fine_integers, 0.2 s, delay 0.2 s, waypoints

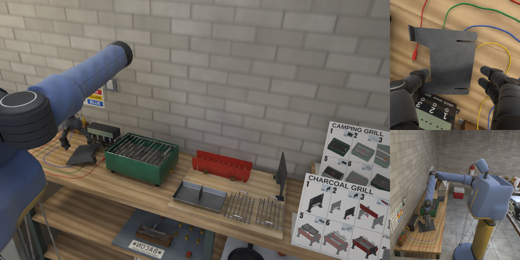R 712 43 76, 2 -14 -99, -14 98 -14, 113, tips 0 -69 177, 15 67 178, -15 67 178. Base. Camera -522 -771 932, 87 10 -48, 15 -99 5
71198,4277,7591,-2197,31184,-2183,11347,0,-6913,17700,1517,6685,17818,-1517,6684,17819,0,0,0

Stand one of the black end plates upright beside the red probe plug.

71140,4421,4890,-2227,31142,-2129,11413,0,-6990,17673,1517,6695,17808,-1517,6695,17810,-5,-6,9
